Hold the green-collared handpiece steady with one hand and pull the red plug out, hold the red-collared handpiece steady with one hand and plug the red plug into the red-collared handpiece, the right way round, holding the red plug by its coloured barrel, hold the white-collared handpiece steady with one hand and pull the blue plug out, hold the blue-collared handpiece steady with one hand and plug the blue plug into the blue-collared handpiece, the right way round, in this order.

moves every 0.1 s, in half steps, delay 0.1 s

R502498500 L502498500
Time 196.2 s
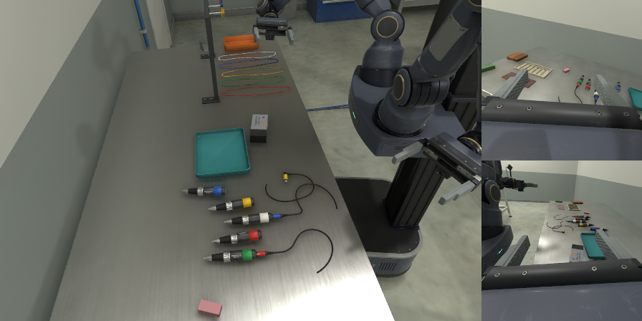C544 R523625527506510401401487493110e579569590 L581626362411507455454494589110e614549411

R502498492500502498500 L494502501500500498500
R502496482501504494500 L482508500501502496500
R502494462503506486500 L462518498502506490500
R501494441506510481460 L438530495503508484460
R499492422508514475460 L420538493505510479460
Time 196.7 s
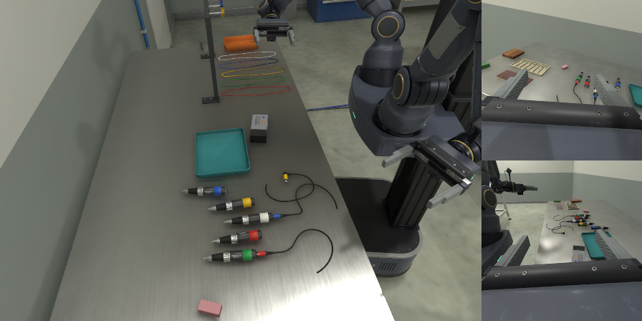C544 R523625520503511401400494496103e580568588 L574629362410513457457496590103e613549412

R498490414508516471460 L411542493505510477460
R499490410509518469460 L407542494506510475460
R499490410508518471460 L407544494506512475471
R500490408509518469473 L405544494506512475500
R500492408509518469500 L405544494506512475500
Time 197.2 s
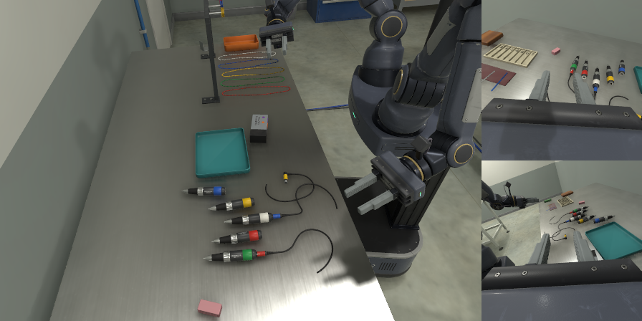C544 R522623498493519402402519510038e581561579 L551640360411532467465500594039e611550411

R499490410509516469500 L407544494504512474500
R501490410509516469500 L407544494504512474500
R501490410509518469500 L405544494506510475500
R501492412508518471500 L409542494506510475500
R499492412508518471500 L409542496506512475500
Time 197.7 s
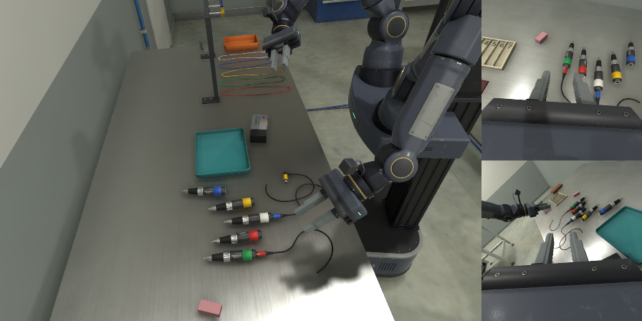C544 R522621470484532406417547530026e581557566 L522654358420556480477502597038e603556402

R501490410509518469500 L407542494505512477500
R501490410509518469500 L406542492503510476500
R501490412509518469500 L410540492503510476500
R500490414509518469500 L413536497505510477500
R503490413509518469500 L421536497505510477500
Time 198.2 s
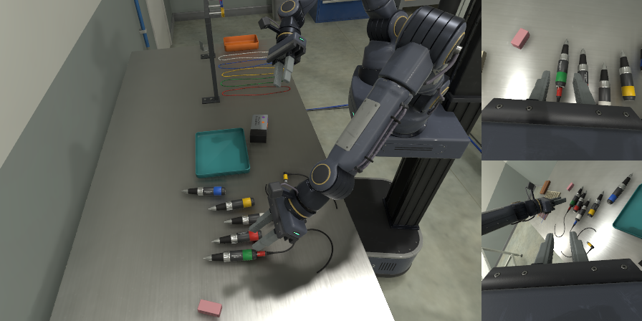C544 R521619445481545413440565547026e581555548 L495666355433574492489501599038e582568397

R504492415508516471500 L439528497502508482500
R505492423508514475500 L462516498503504488500
R505492440505512479500 L482506500501502494500
R504494462503510486500 L495502503
R502496482502506492500
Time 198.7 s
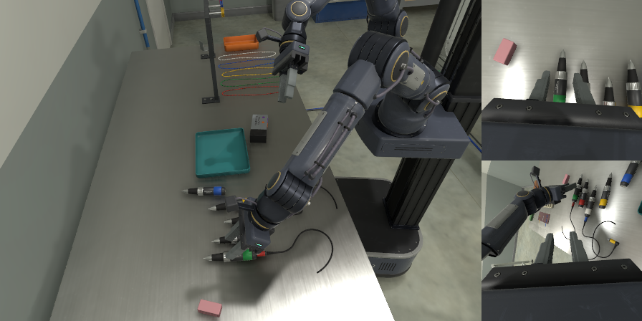C544 R521617424482555419464573558026e586556523 L483672354443582497495500600038e563579401

R501498494
hold
L502496500
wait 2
R503496503
R505496505 L503496503
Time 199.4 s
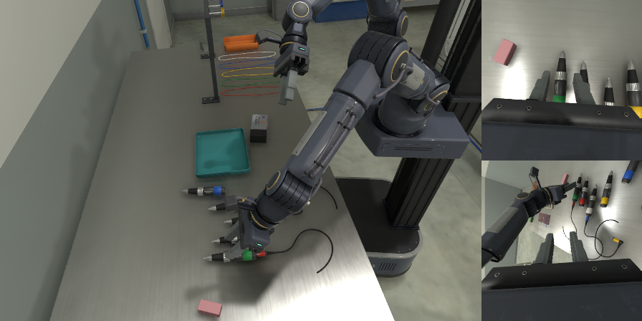C544 R521617422482556419466574559026e586557520 L483672354443582497495500600038e563579401

hold
L503496503
hold
L502496500
L502498500
L500508502
L498520502
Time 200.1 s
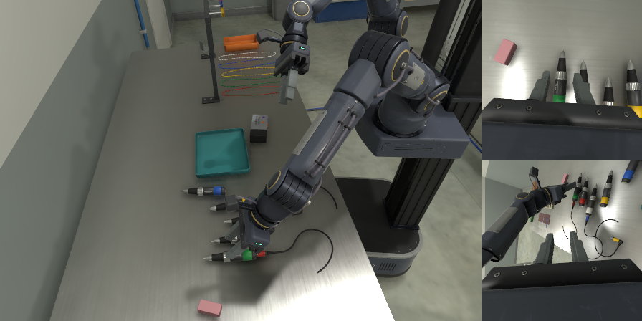C544 R521617423482556419466574559026e587556520 L483672354443582497495500600038e563579401

L494534501
L494542501
L496534501
L498520502
L500512502
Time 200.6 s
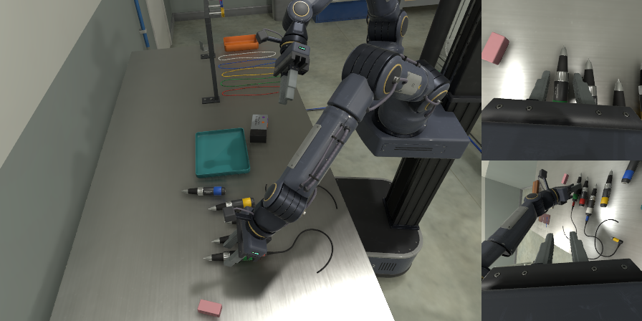C544 R521617423482556419466574559026e587556520 L481681354443582497495500600038e561585399

L500504502
L502500502
hold
hold
L502496500500500502462
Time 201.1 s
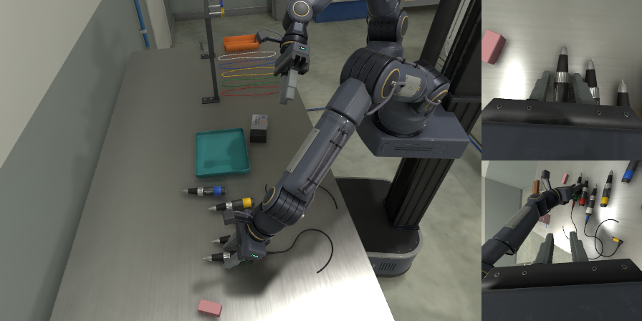C544 R521617423482556419466574559026e587556520 L481683354443582497495500600038e560586399

hold
hold
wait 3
L502496502
L503488503
L505476503
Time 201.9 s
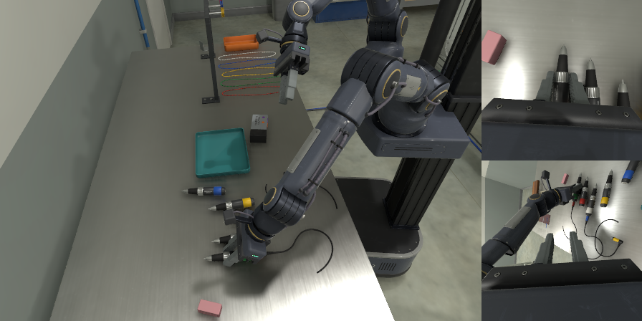C544 R521617423482556419466574559026e587556520 L481683354442582497495500600025e560586398

L512458503
L518442504502500500500
L523428509506496501500
L528418512512494503500
L537412518517492506500
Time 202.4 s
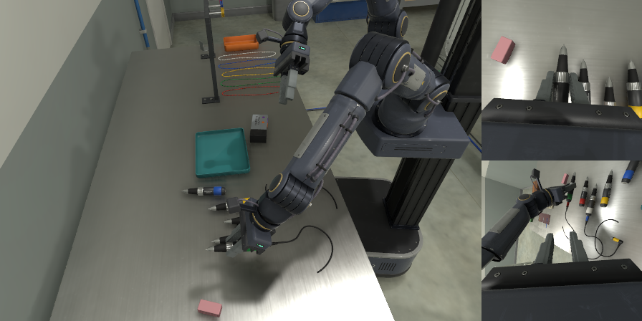C544 R521617423482556419466574559026e587556520 L484671355442581498493498600025e565578401

L543408520521488507500
L542404522523488507500
L542404525523488507500
L538414533523486507500
R504498501 L531428546525486508500
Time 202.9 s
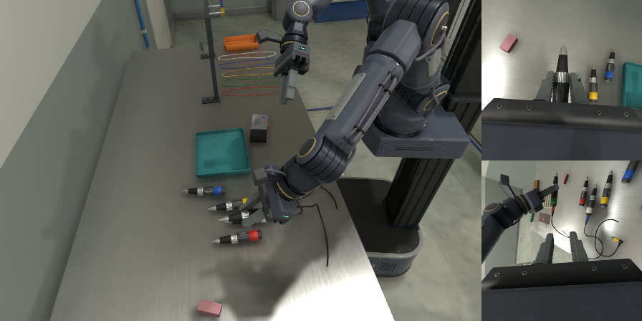C544 R521617423482556419466574559026e587556520 L494646360437577506484478596025e579562406

R503502497 L523444564527486508500
R502506490 L515458581526486510500
R502514482 L510468594528484510500
R501520476 L508476596529484508500
R502522472 L507480590527486508500
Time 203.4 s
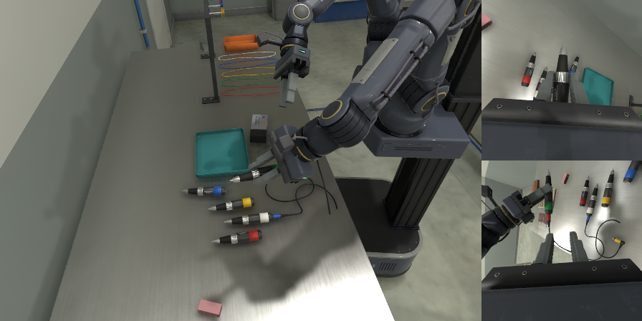C544 R521618421482556419466574559026e586558518 L499633376429570514474456586025e594552413

R502520474 L507480579525488508500
R502514480 L506484559517490506500
R502508490 L505490534509494504500
L502494519
R502500500 L503496507502500500500
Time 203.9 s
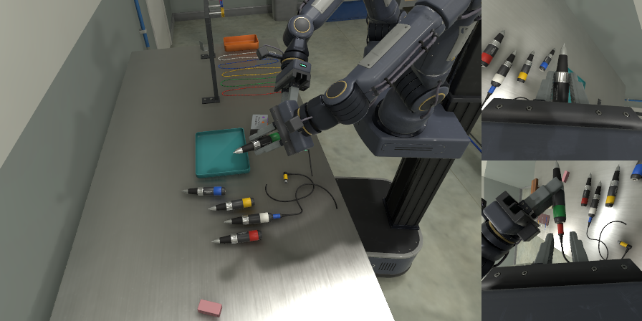C544 R521623414482556419466574559026e584562513 L501629397423561519468437571025e603548416

hold
hold
hold
hold
hold
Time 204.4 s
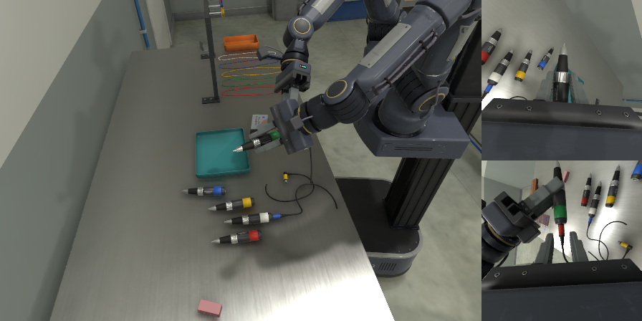C544 R521624414482556419466574559026e584562513 L501628397423560520468436570025e603548416

hold
hold
hold
hold
hold
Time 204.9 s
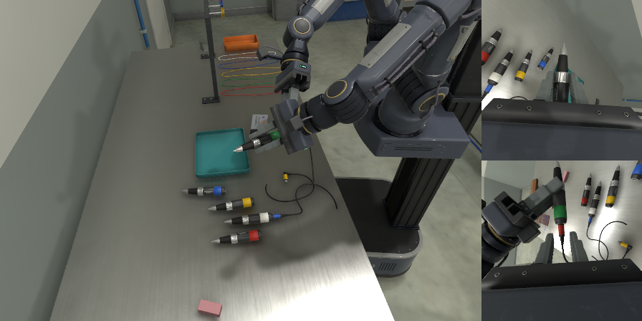C544 R521624414482556419466574559026e584562513 L501629397423560519468436570025e603548416

hold
hold
hold
hold
hold
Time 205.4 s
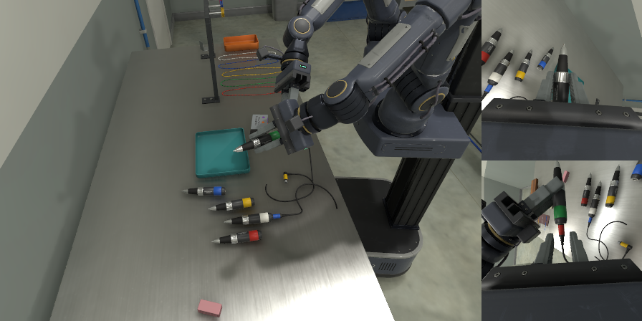C544 R521624414482556419466574559026e584562513 L501629397423560519468436570025e603548416

hold
hold
hold
hold
hold
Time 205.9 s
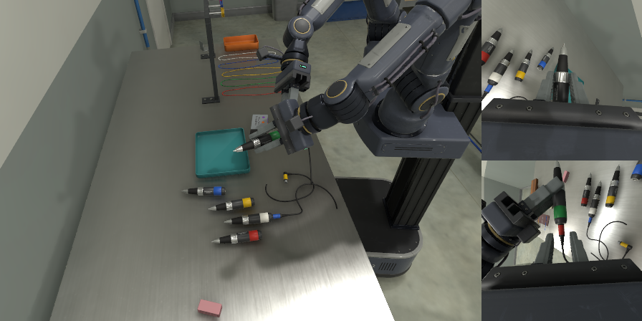C544 R521624414482556419466574559026e584562513 L501629397423560519468436570025e603548416

hold
hold
hold
hold
hold
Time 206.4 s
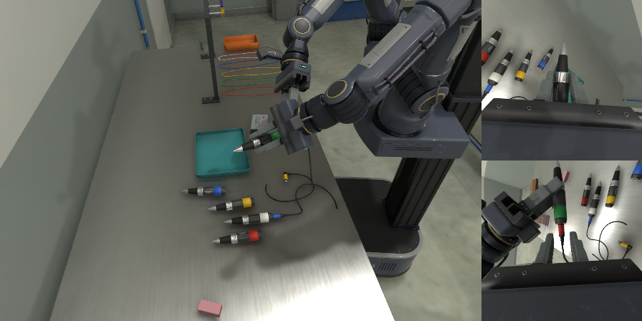C544 R521624414482556419466574559026e584562513 L501629397423560519468436570025e603548416

hold
R501502496
R501508488
R501516478
R500518471
R499518475
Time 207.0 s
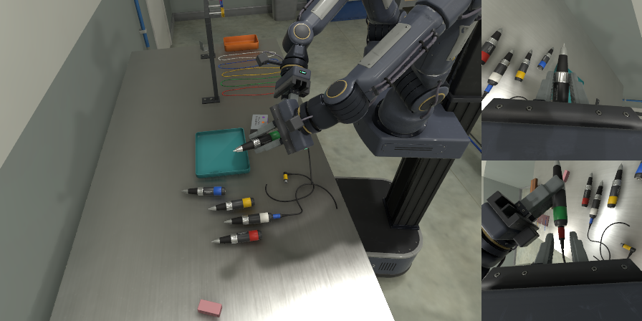C544 R521627410482556419466573559026e583564510 L501628397423560519468436570025e603548416

R500512482
R502508490
R503504495
hold
hold
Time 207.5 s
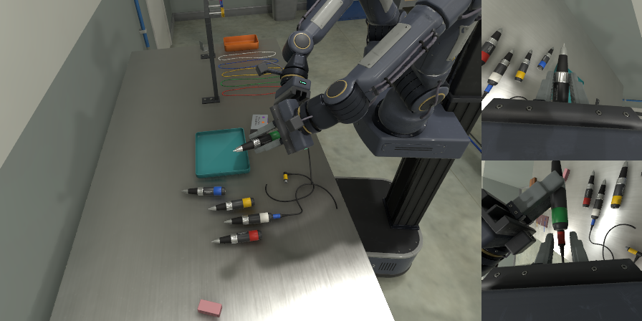C544 R520630405482556419466574559026e581568506 L501629397423560519468436570025e603548416

R503498503500500500474
hold
hold
hold
hold
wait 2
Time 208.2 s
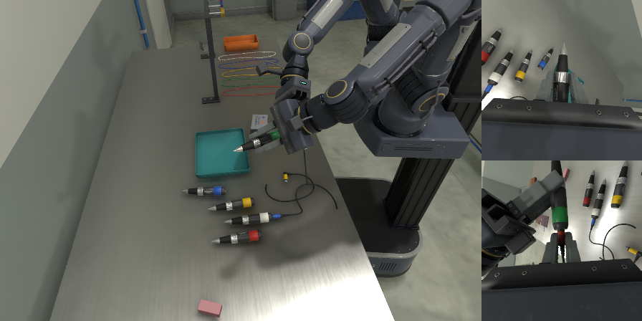C544 R520630405482556419466574559011e581568506 L501628397423560519468436570025e603548416

hold
hold
hold
hold
hold
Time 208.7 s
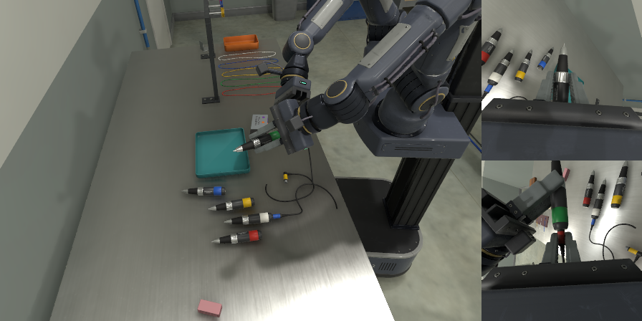C544 R520630405482556419466574559011e581568506 L501629397423560519468436570025e603548416

hold
hold
hold
hold
hold
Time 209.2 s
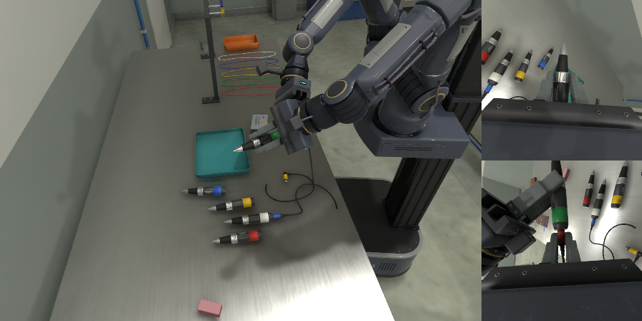C544 R520630405482556419466574559011e581568506 L501629397423560519468436570025e603548416

hold
hold
hold
hold
hold
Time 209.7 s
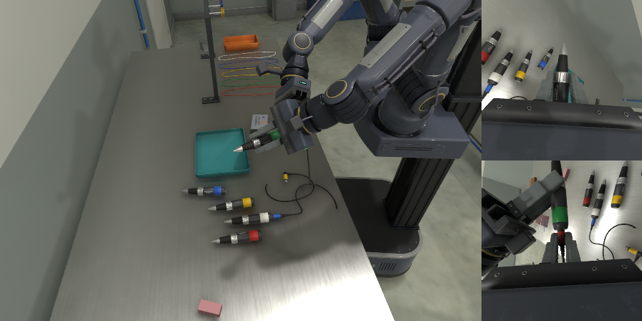C544 R520630405482556419466574559011e581568506 L501629397423560519468436570025e603548416

hold
R505498503500500498500
R509498506
R513498507500500498500
R517498508501500496500
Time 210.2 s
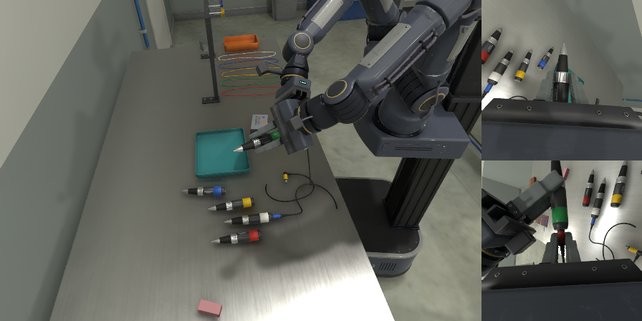C544 R521630406482557420467574559011e582567506 L501629398423561520468436570025e603548416

R518498510
R520498511
R520498511
R517498508
R511500506
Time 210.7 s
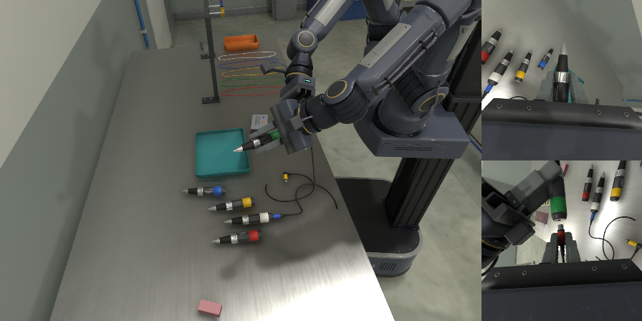C544 R524630407483557420468574559011e583565508 L500629397423560520468436570025e603548416

hold
R502498502
hold
hold
hold
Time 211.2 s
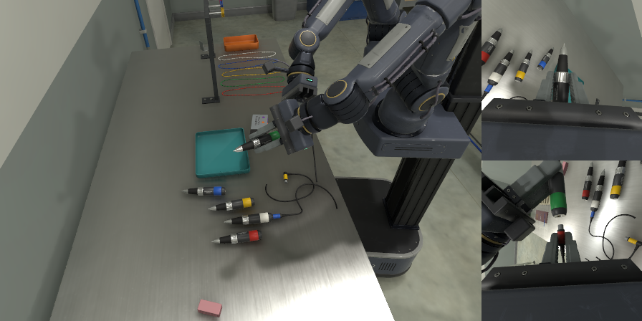C544 R525630408483557420468574559011e584564509 L500629397423560519468436570025e603548416

hold
hold
hold
hold
hold
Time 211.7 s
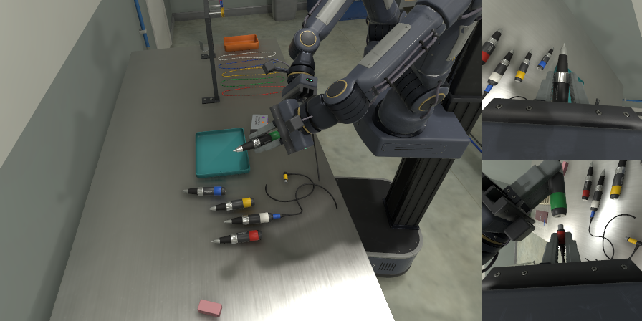C544 R525630408483557420468574559011e584564509 L501629397423560520468436570025e603548416

hold
hold
L493498496
L483502486496502499500
L475516472490506498500
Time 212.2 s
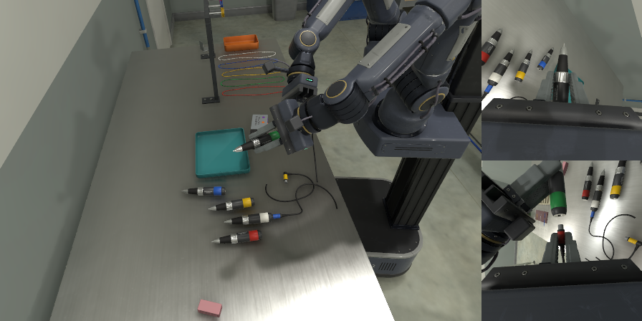C544 R525630408483557420468574559011e584564509 L500628397423560519468436570025e602548416

L472528459485510495500
L475540447477512493500
L480548442471514492500
L485552439469516491500
L484550441471516492500
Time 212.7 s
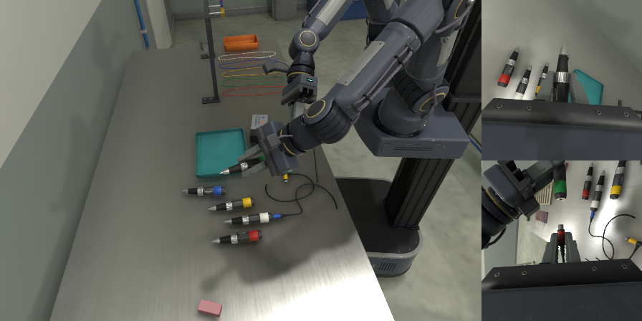C544 R525630408483557420468574560011e584564509 L492638384428568516473452583025e588554412

R504498501498500498500 L482556441471516492500
R504498501497502495500 L482562441472516490500
R506496501493504492500 L483568439472516490500
R508494500490506490500 L483572439471516492500
R509494498487508487500 L484572443471514492500
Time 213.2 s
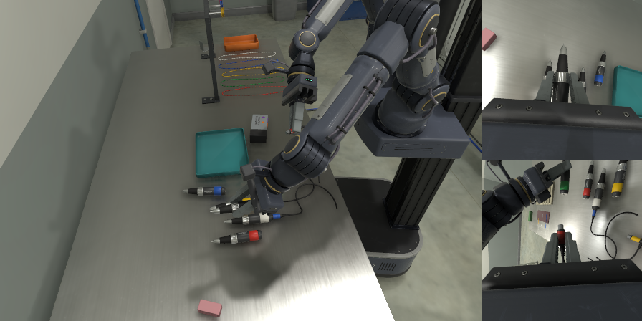C544 R526630408484556419472577558011e583564510 L487656367437578507484478596025e573566407

R511494498485510484500 L485572448473514492500
R511494498485512484500 L486566462480510496500
R511494496483510484500 L489558477488506497500
R513496497483510482500 L492548490
R509496498485510482500 L494536499
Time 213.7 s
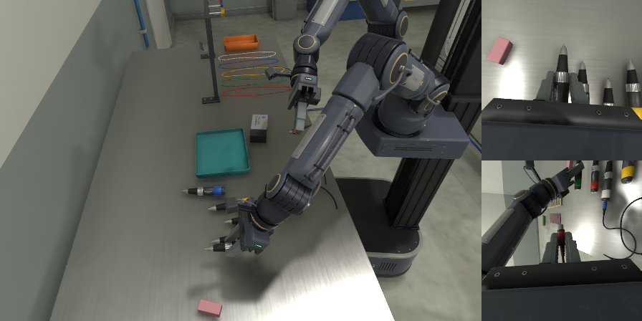C544 R528629406483546413489587548011e578565515 L482675355443582498495499600025e562581401

R511494498487508487500 L498522502
R509496498488508489500 L500514500
R506496499492506492500e483512511 L500506502
R506496501495502495500 L500502502498500500512
hold
